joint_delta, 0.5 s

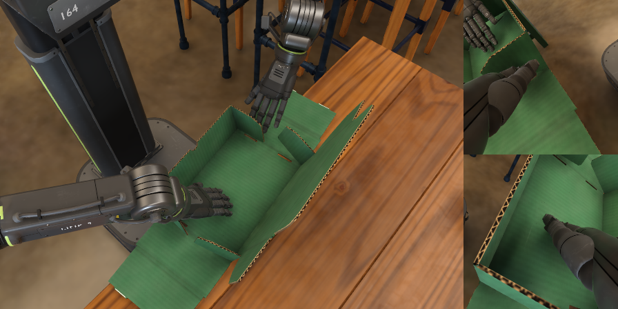R joints 57 47 -84 105 70 -58 -22, 429 -133 797, -4 -27 -96, 19 94 -27, 25, tips 46 87 62, 23 122 80, 4 128 87, -15 121 82, -33 103 71. L joints 56 63 -86 117 78 -52 -31, 379 193 817, -3 19 -98, -15 97 20, 24, tips 47 -87 63, 23 -121 81, 5 -128 87, -15 -123 81, -34 -105 70. Torso joints 729. Base. Camera 702 -281 1532, -36 37 -86, 74 67 -2

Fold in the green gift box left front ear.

R505486488487490472512485t500500500i500500500m500477518r500500500 L504393495495413449619501t500500500i500500500m498499498r500500500 B500500500
